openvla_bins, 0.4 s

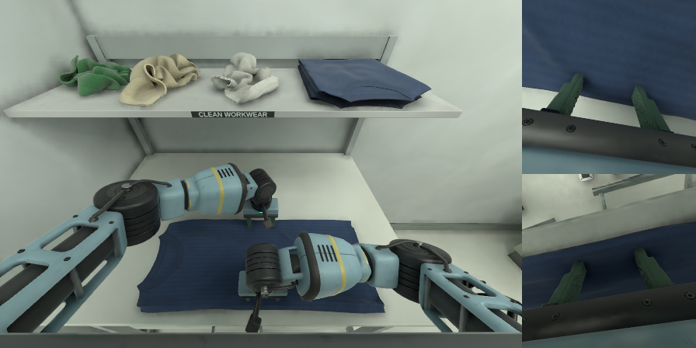R 5 336 518, 1 72 69, -100 0 0, 70. L 0 182 680, 0 73 68, -100 0 0, 69. Base. Head 0 43. Camera 1415, 0 -73 -68

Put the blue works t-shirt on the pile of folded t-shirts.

128 125 126 128 128 128 163 128 126 127 128 128 128 160 128 128 128 128 128
